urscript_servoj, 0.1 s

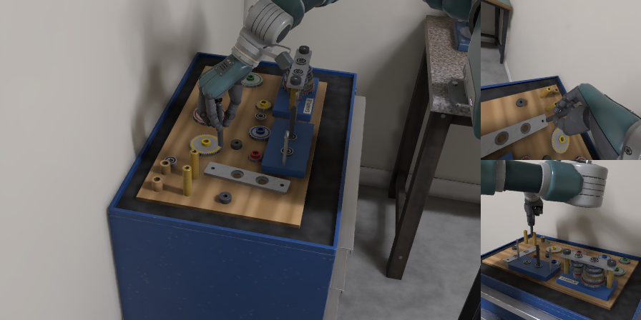R joints 78 39 -86 106 60 -58 35, 555 -5 143, 0 0 -100, 80 61 0, 4, tips 16 36 124, 24 53 125, 6 56 126, -10 42 59, -22 40 54. Torso joints 862. Base. Camera 334 950 831, 14 -77 -62, -98 -21 3
servoj([1.3662, 0.6822, -1.5012, 1.8483, 1.0410, -1.0036, 0.6187])
rq_move(245)
set_thumb([0.016, 0.036, 0.124])
set_index([0.024, 0.053, 0.125])
set_middle([0.006, 0.056, 0.126])
set_ring([-0.010, 0.042, 0.059])
set_little([-0.022, 0.040, 0.054])
set_torso([0.862])
set_base([0.000, 0.000, 0.0000])

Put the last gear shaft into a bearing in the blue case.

servoj([1.3368, 0.8221, -1.5297, 2.0286, 0.9689, -0.9990, 0.7031])
rq_move(255)
set_thumb([0.015, 0.041, 0.122])
set_index([0.023, 0.052, 0.124])
set_middle([0.006, 0.052, 0.124])
set_ring([-0.010, 0.042, 0.060])
set_little([-0.021, 0.040, 0.054])
set_base([0.000, 0.000, 0.0001])
